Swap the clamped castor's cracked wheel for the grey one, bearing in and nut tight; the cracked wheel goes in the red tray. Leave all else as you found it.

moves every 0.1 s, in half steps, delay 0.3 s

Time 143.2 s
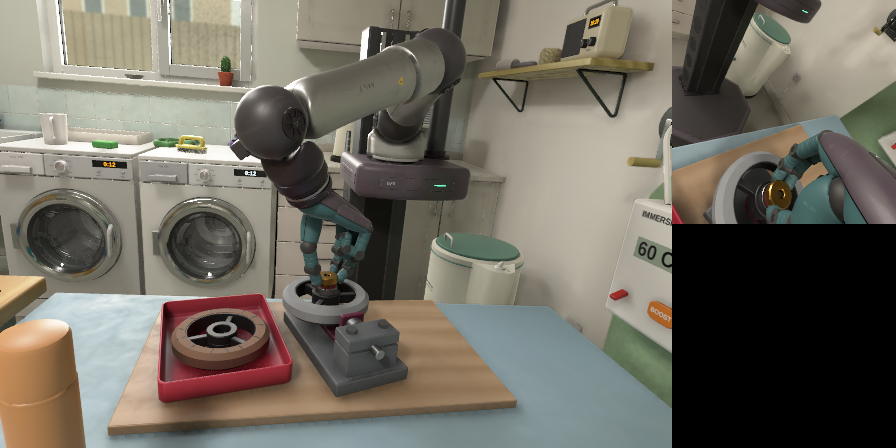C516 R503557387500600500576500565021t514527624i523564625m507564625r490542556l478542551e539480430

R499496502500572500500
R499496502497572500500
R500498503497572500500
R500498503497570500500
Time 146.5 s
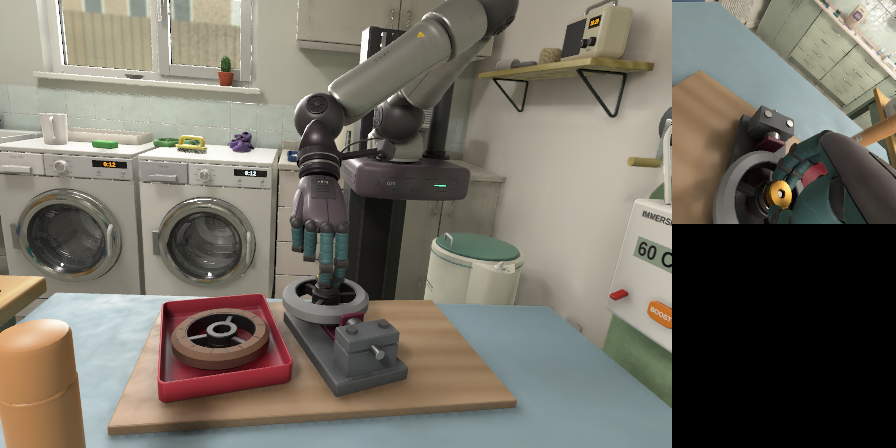C516 R503557387500600500512500401021t513528624i524564625m505564625r490543556l478542551e561455445

R496498499500520500500i497490497m499485494
Rt509531489
R497500500t510530489i498491497m498486494
Rt511529490
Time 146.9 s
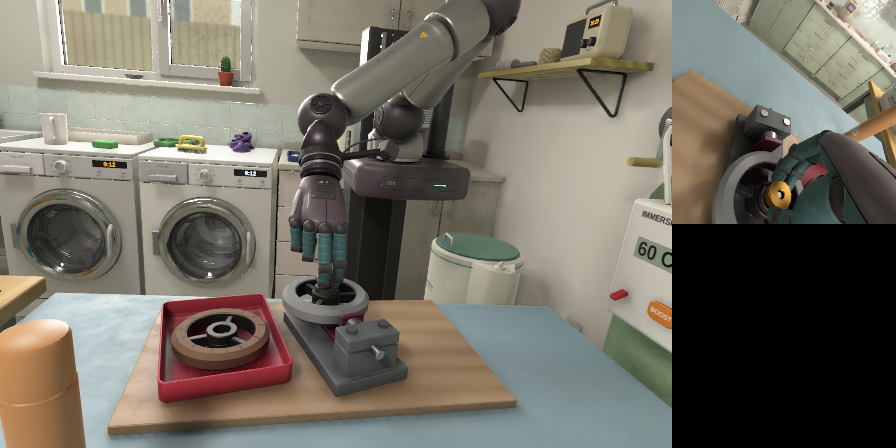C516 R503557387500600500506500400020t512527624i524562625m507563625r490543556l478542551e562455445

Rt511528490i498491497m499487494
Rt511527491i498492498
Rm500488495
Rt506516495i499495498m500493497
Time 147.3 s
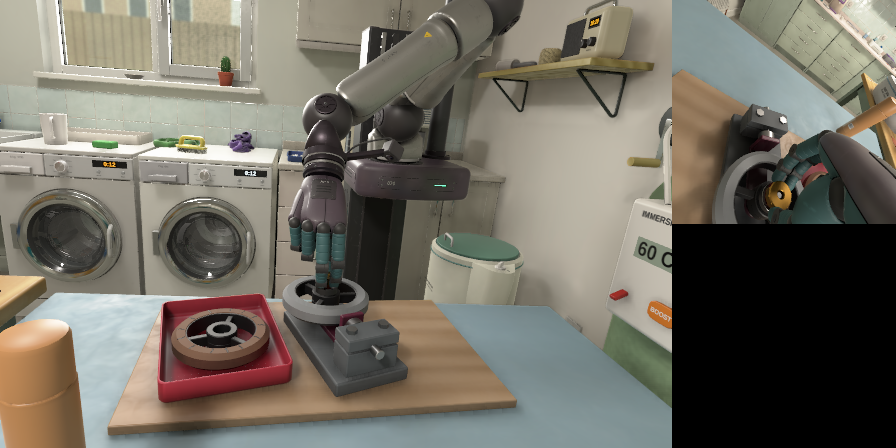C516 R503557387500600500501500400021t512527624i524563625m506563625r490543556l478542551e563455446

R498498499t501503500i500499500m500499500
Rt500498500i500502500m499502500
R500496500t500497500i500504500m499504500
R499490502t501494500i500508500m500508500r500499501l500499501
R500478503t502483499i500517500m500518500r500498504l500500503
R499460504t502486500m501515500l501498505
